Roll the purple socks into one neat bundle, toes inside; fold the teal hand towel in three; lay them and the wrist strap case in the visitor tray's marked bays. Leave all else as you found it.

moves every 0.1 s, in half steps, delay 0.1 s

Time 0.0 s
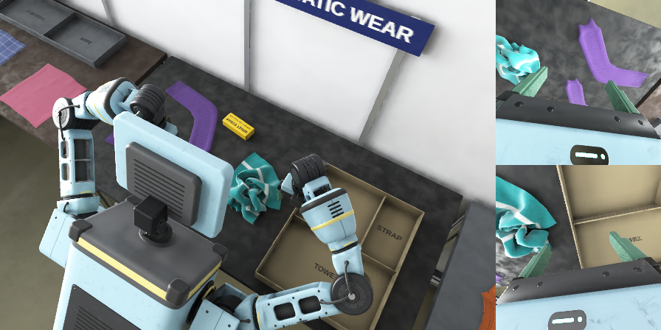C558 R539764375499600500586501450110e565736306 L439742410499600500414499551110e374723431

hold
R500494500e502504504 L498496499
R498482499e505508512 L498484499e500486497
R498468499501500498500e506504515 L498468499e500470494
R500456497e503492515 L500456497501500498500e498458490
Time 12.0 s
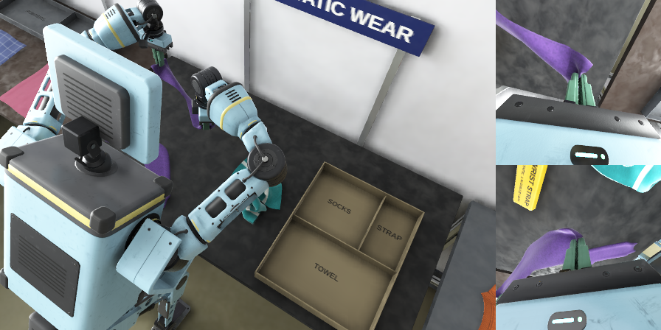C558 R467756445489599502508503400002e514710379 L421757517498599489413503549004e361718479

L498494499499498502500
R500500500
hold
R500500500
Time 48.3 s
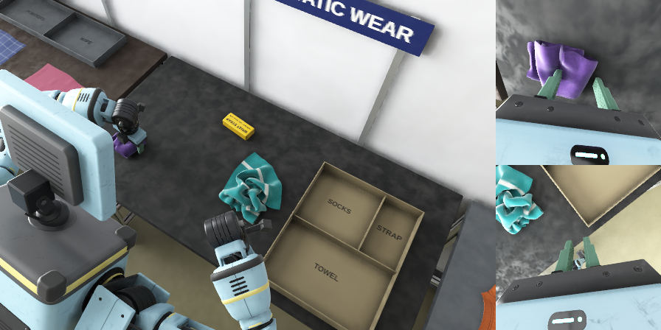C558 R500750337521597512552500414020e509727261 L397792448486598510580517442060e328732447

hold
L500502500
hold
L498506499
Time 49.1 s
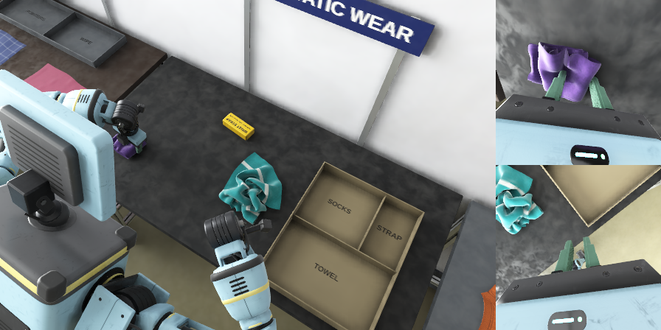C558 R500750336521597512552500414020e509727261 L397793448486598510580517443045e328733447

L488504508498500499490
L487504510498500499490
L487504510500500500490
L487504510500500500490
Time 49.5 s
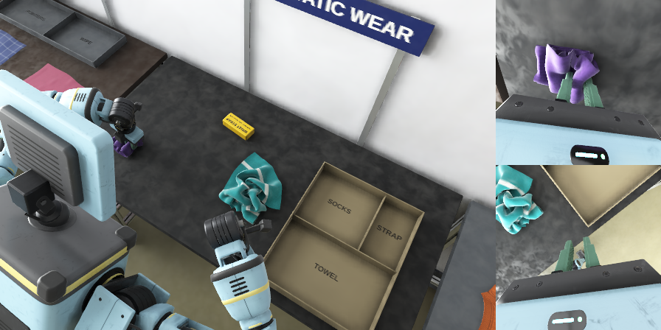C558 R500750336521597512552500414020e509727261 L394793450486599510580517443016e325733447

L487506510500500500492
L489504507500500500493
L495504503499500502495
L499506502499500502495
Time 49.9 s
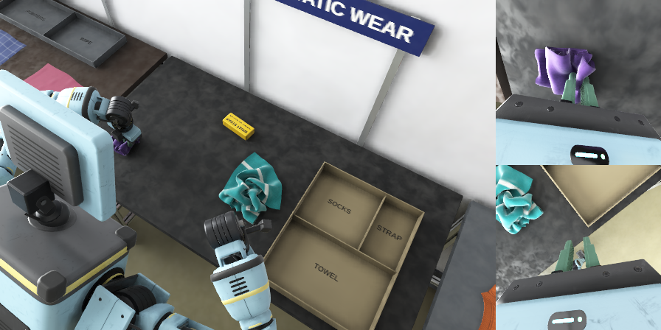C558 R500750336521597512552500414020e509727261 L392792451487599510580517443011e323733446

L499506502500500500495
hold
hold
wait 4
L497492503494500492500
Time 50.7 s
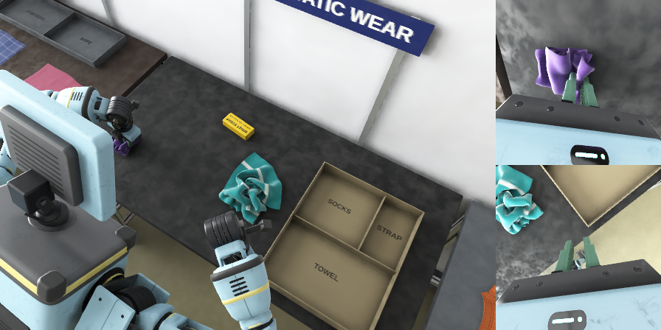C558 R500750336521597512552500414020e509727261 L392792451487599510580517443009e322733446

L493480505486502483500
L491466508478502474500
L487456510473500464500
L483458514471500460500
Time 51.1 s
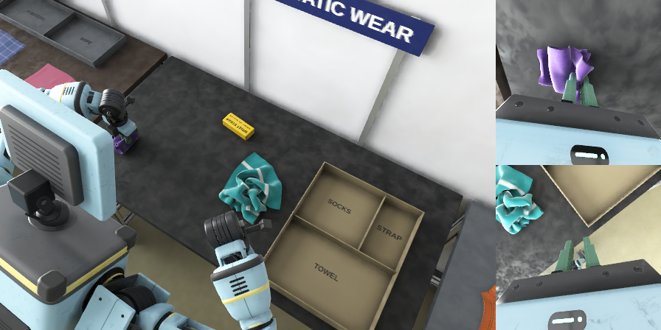C558 R501750337521597512552500414020e509727261 L391789452495600503581506441009e315733446

L479468519469500459500
L478478520469500459500
L476482522471500460500
L474492522472500461500
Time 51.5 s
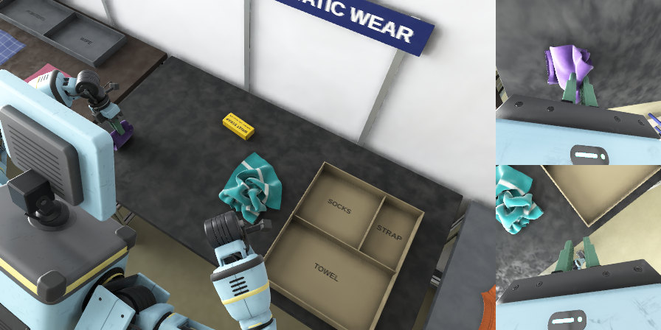C558 R500750337521597512552500414020e509727261 L387781456528594480576466445009e299736442

L474506522474500463500
L475522521476498467500
L478532520479498472500
L482532516484500479500
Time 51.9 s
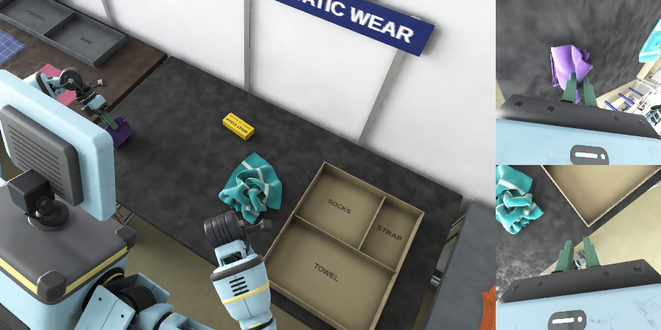C558 R500750336521597512552500414020e509727261 L382781460549580465565439454009e289742437

L488524511489500485515
L493512505494500492500
L499504502
hold
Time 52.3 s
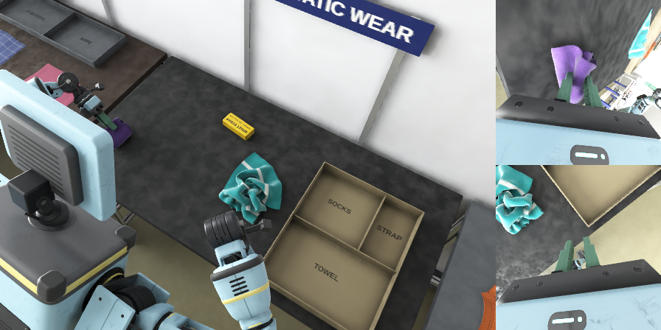C558 R500750337521597512552500414020e509727261 L378787463560567457555426462024e287746436

L499498502
L488486508
L477472515500500500504
L475462518505500504500e491478498
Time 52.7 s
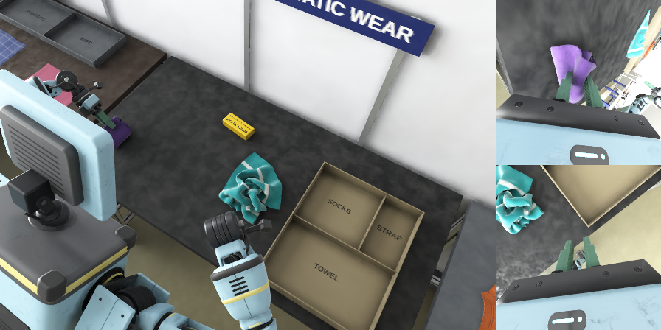C558 R500750337521597512552500414020e509727261 L377785464560567457555426462025e287745436

L477460515509500511509e496472502
L497468503518500525500
L516480487526500540508
L528484482532500545500
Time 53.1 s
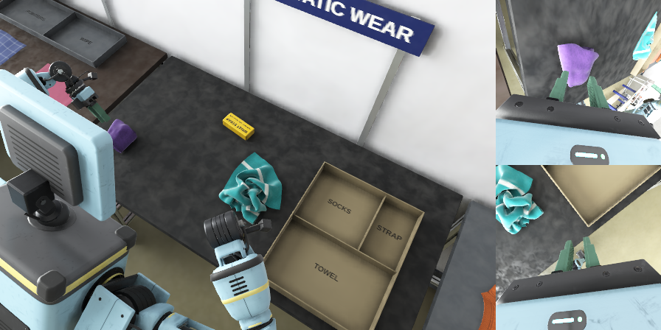C558 R500750337521597512552500414020e509727261 L374777466551578464564438455043e287740436

L529486480532498545509
L529486480532500545500
L527484481532500545506
L525484482529500540500
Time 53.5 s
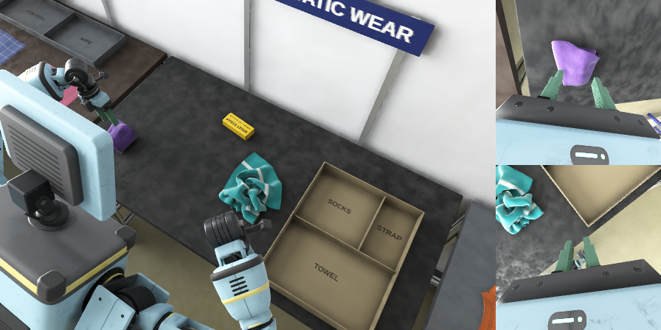C558 R500750337521597512551500414020e509727261 L380774462520597485579475444060e297734441

L520486485524500533500e561464514
L512492492515500520500e540476508
hold
hold
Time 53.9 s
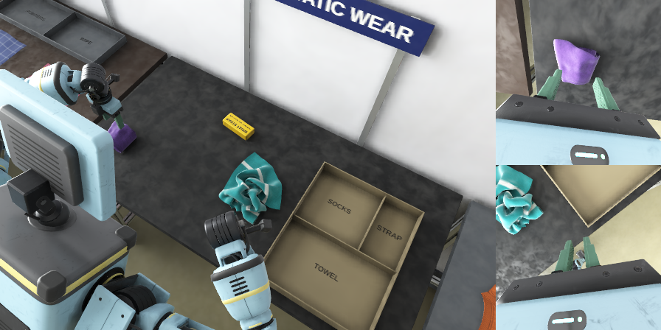C558 R501750336521597512552500414020e509726261 L384772459500600500582500442060e309728444

hold
R492506516499492502500 L514500496500512500500
R479514537497484503505 L532498493500526500497
R467522564495476503500 L552500491499542502500
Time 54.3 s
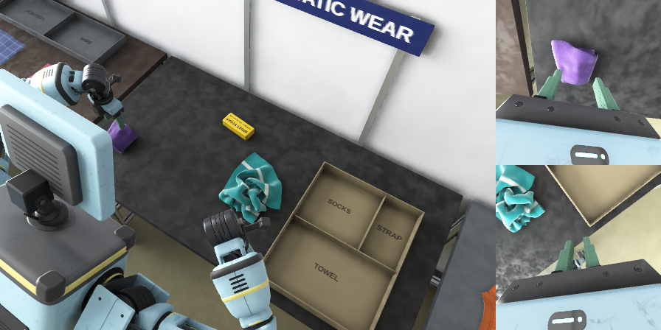C558 R499751339519597512555500416020e509726262 L386772459500600500578500437059e310728445

R458528582492468506508 L567500488500556500500
R452530588492466506500 L574498486500562500500
R450530588492466506505 L574498486500562500496
R450530588492464506500 L575498485500560500500
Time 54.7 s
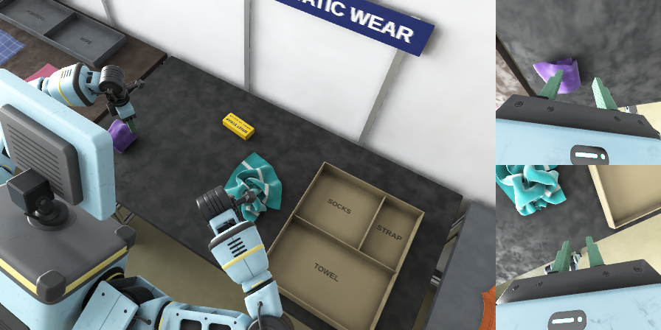C558 R491756354514598511570498429029e514721279 L398772457499600500552500414057e323728446

R451530590492464506504e505484600 L574498486500560500500
R452530588494466508500e496486601 L574498486501562498500e569492492
R452528588494466508503e492496600 L574498486501562498496
R452528588492464506500e485502605 L574496486500562500500
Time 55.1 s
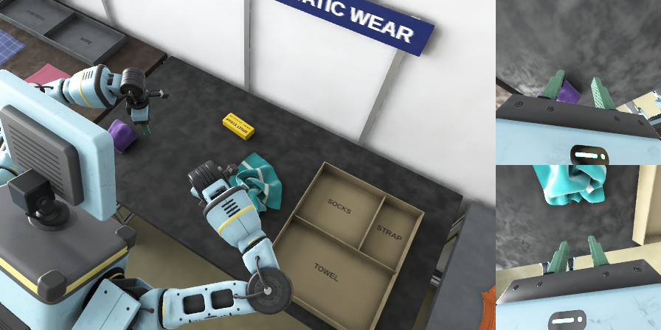C558 R480763372507600507586497449038e514717302 L414771454499600500508500400053e339727445

R454530586492466506503e479502600 L573500485500562500500
R460526576492470506500e476506587 L573500485498562499500
R467522561495476506500 L574500486501560498496
R480512536497486503500 L575498485501560498500
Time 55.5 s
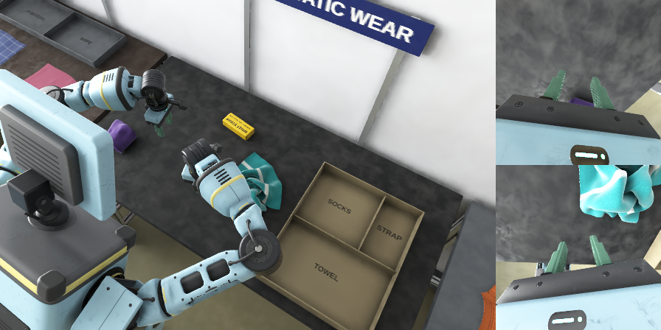C558 R469769392501600500597500475044e510718323 L432771451499600499457499410045e355726441

L571500484500560500500
R500498500 L557498488500550500500
R500498500503500500500 L540500492501534498500
L521500497501518498500
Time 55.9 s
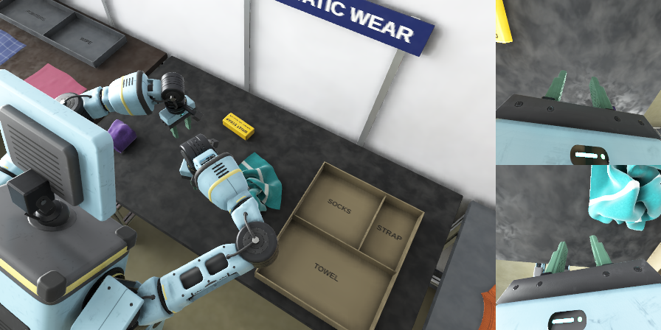C558 R467771395500600500598500478044e508719329 L446770449499600500426499433045e371725434

R500500500 L506500500
hold
hold
hold
hold
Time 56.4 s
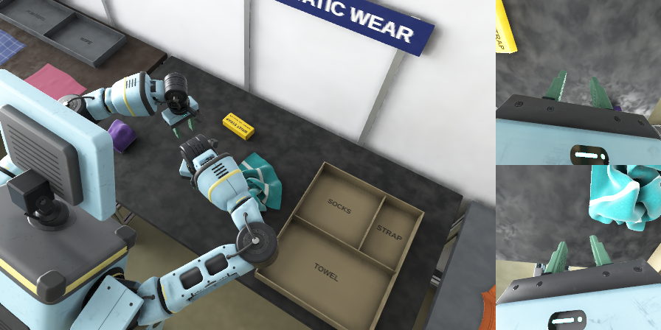C558 R467770395500600501598500479044e508719328 L448770449499600500423500437045e373725432

hold
R501500498
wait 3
B501499500
B503495500
B506489500
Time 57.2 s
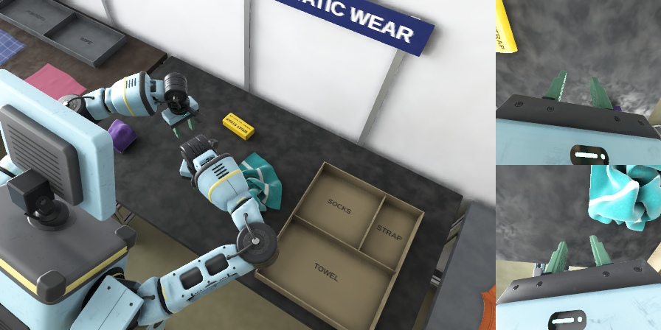C558 R467770395500600501598500479044e508719328 L448770449500600500423500437045e373725432

B510483499
B513478499
B516474499
B518471499
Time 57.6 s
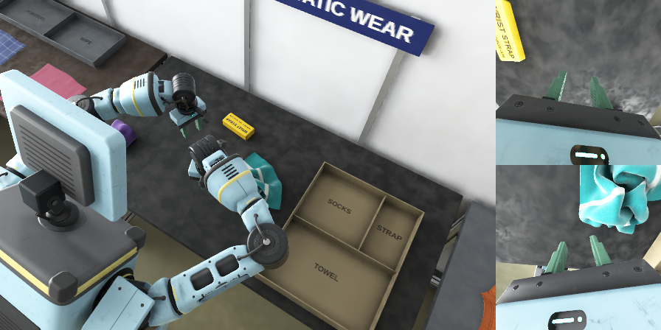C558 R475770394500600501598500478044e516719327 L455770448500600500422500437045e381725432

B520468498
B521465498
B522464499
B522464499
